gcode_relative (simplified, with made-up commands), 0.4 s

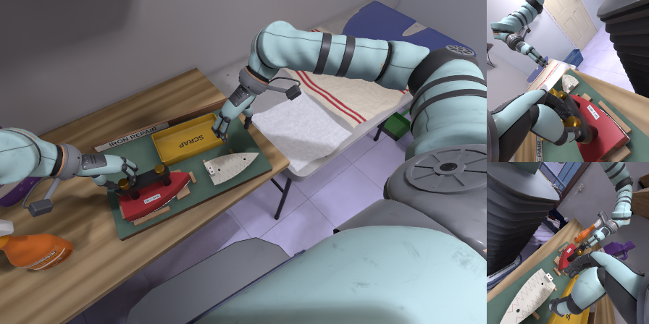R 396 -200 179, 0 -1 -100, -7 100 -1, 51, tips 13 8 104, 18 71 105, 4 71 105. L 410 77 138, 0 0 -100, -3 100 0, 16, tips 13 -25 104, 18 -53 105, 3 -53 105. Base. Camera 87 -35 621, 44 -27 -86, -49 -87 3

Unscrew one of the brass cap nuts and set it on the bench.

T1 G91 G1 X0.3 Y-0.3 Z-0.2
T2 G91 G1 X0.3 Y0.3 Z0.0 A0.0 B0.2 C0.5 S1.5
T2 M100 (thumb) 0.3 6.5 2.1
T2 M100 (index) 0.3 -4.3 1.1
T2 M100 (middle) -0.6 -2.2 0.7
